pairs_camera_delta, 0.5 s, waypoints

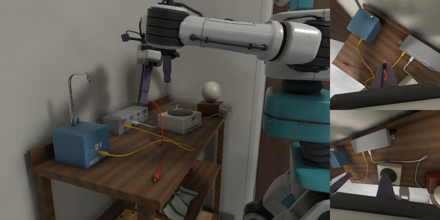R 11 -136 1043, 2 98 -18, 68 12 72, 0. L -78 -37 813, -16 97 18, -31 -22 93, 11. Base. Camera 314, 0 -97 -24

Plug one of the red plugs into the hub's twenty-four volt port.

R: position x=+0 y=+0 z=+0 rotation rx=+0.0 ry=+0.0 rz=-0.1 grip=+1 | L: position x=+0 y=+0 z=+0 rotation rx=+0.1 ry=+0.0 rz=+0.1 grip=-11 | base forward=+0 left=+0 turn_left=-12.7
